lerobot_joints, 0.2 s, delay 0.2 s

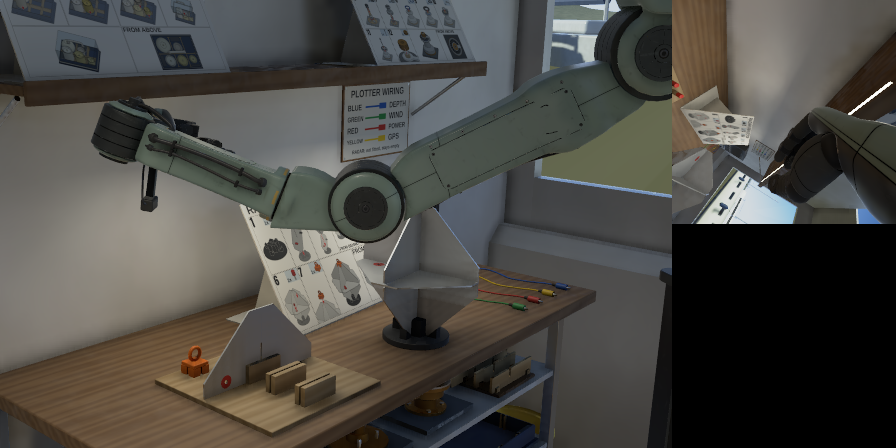R joints 18 54 56 -84 -101 -16, 586 -418 430, -88 -43 -17, 45 -89 -5, 21, tips 20 27 149, 27 67 150, 6 67 150, -13 45 71. Torso joints 752. Base. Camera 745 990 651, -25 -94 -23, -97 25 2
{"j1.pos": 18.0, "j2.pos": 54.2, "j3.pos": 56.4, "j4.pos": -83.9, "j5.pos": -101.1, "j6.pos": -15.6, "grip.pos": 18, "thumb_x.pos": 19.7, "thumb_y.pos": 26.9, "thumb_z.pos": 149.0, "index_x.pos": 27.5, "index_y.pos": 66.9, "index_z.pos": 149.8, "middle_x.pos": 5.5, "middle_y.pos": 67.0, "middle_z.pos": 150.3, "ring_x.pos": -13.4, "ring_y.pos": 45.3, "ring_z.pos": 70.7, "t1.pos": 751.9, "forward.pos": 0.0, "left.pos": 0.0, "turn_left.pos": 0.0}

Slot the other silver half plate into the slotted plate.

{"j1.pos": 18.0, "j2.pos": 54.2, "j3.pos": 56.4, "j4.pos": -83.9, "j5.pos": -101.0, "j6.pos": -15.6, "grip.pos": 18, "thumb_x.pos": 19.4, "thumb_y.pos": 26.3, "thumb_z.pos": 149.1, "index_x.pos": 27.5, "index_y.pos": 67.7, "index_z.pos": 150.0, "middle_x.pos": 5.6, "middle_y.pos": 67.6, "middle_z.pos": 150.3, "ring_x.pos": -13.1, "ring_y.pos": 45.4, "ring_z.pos": 71.3, "t1.pos": 708.1, "forward.pos": 0.0, "left.pos": 0.0, "turn_left.pos": 0.0}
